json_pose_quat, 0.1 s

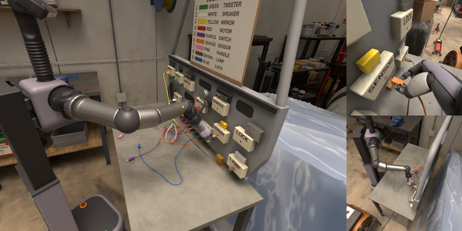R 497 -591 174, 65 -15 -75, -49 -83 -26, 3, tips 13 27 104, 14 48 105, 5 38 53, -8 36 47. Base. Camera -179 -885 673, 69 55 -48, 63 -77 3
{"arm": {"position": [0.497, -0.591, 0.174], "rotation": [0.032, -0.890, 0.287, -0.353], "gripper": 0.003, "thumb": [0.013, 0.027, 0.104], "index": [0.014, 0.048, 0.105], "middle": [0.005, 0.038, 0.053], "ring": [-0.008, 0.036, 0.047]}, "base": [0.000, 0.000, 0.000]}

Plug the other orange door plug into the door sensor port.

{"arm": {"rotation": [0.033, -0.890, 0.288, -0.352], "gripper": 0.000, "thumb": [0.015, 0.045, 0.097], "index": [0.017, 0.030, 0.098]}}
